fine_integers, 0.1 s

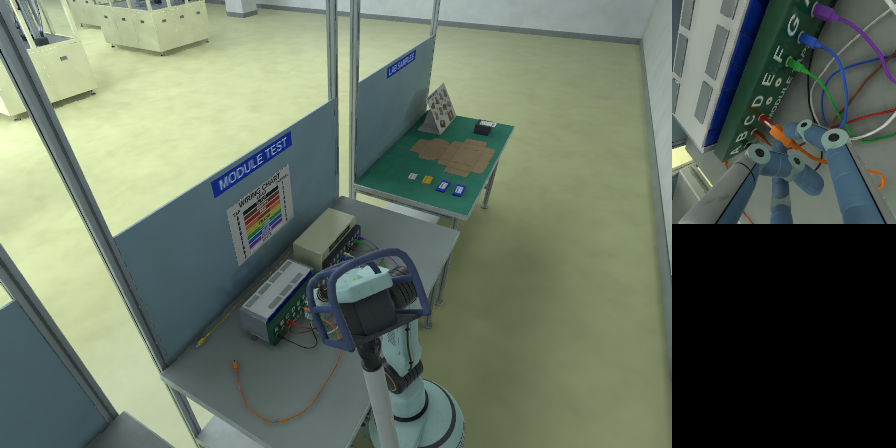R 380 -98 127, 50 -2 -87, -86 5 -50, 18, tips 0 28 101, 12 1 143, -10 0 143. Base. Camera -235 744 1350, 40 -69 -61, -87 -49 -1
38036,-9807,12727,-18791,19762,-5251,1772,0,2827,10059,1194,86,14342,-1034,-18,14268,0,0,0

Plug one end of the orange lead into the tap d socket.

39688,-9792,8480,-18746,19779,-5341,288,0,2831,10051,-434,-70,13495,626,-101,13413,-3,-20,0
